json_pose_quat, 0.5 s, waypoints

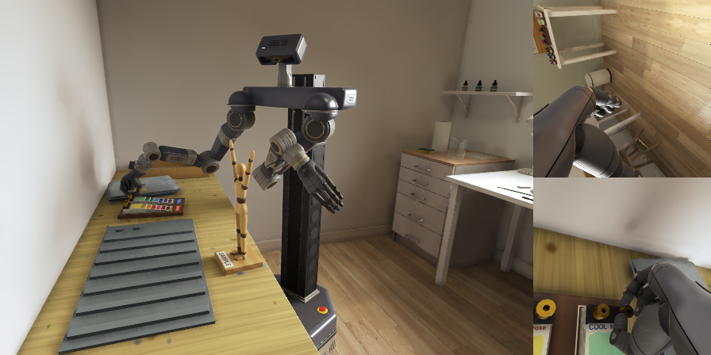R 481 -507 49, 0 1 -100, 47 -88 -1, 1, tips 18 36 106, 19 59 107, 7 44 67, -9 40 60, -21 40 54. L 200 342 185, -70 29 -65, -58 -76 29, 96, tips 15 12 123, 21 -106 124, 4 -106 125, -13 -107 122, -28 -104 102. Base. Camera 1057 882 533, -70 -66 -27, -69 72 1
{"right": {"position": [0.481, -0.507, 0.049], "rotation": [0.004, -0.970, -0.244, 0.001], "gripper": 0.001, "thumb": [0.018, 0.036, 0.106], "index": [0.019, 0.059, 0.107], "middle": [0.007, 0.044, 0.067], "ring": [-0.009, 0.040, 0.060], "little": [-0.021, 0.040, 0.054]}, "left": {"position": [0.200, 0.342, 0.185], "rotation": [0.000, 0.840, -0.346, -0.418], "gripper": 0.096, "thumb": [0.015, 0.012, 0.123], "index": [0.021, -0.106, 0.124], "middle": [0.004, -0.106, 0.125], "ring": [-0.013, -0.107, 0.122], "little": [-0.028, -0.104, 0.102]}, "base": [0.000, 0.000, 0.000]}

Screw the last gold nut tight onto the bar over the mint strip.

{"right": {"position": [0.482, -0.507, 0.051], "rotation": [0.001, -0.997, -0.076, 0.001], "gripper": 0.003, "thumb": [0.018, 0.033, 0.106], "index": [0.019, 0.061, 0.107], "middle": [0.007, 0.044, 0.066], "ring": [-0.009, 0.040, 0.059], "little": [-0.021, 0.040, 0.053]}, "left": {"position": [0.199, 0.341, 0.186], "rotation": [0.001, 0.840, -0.347, -0.418]}}
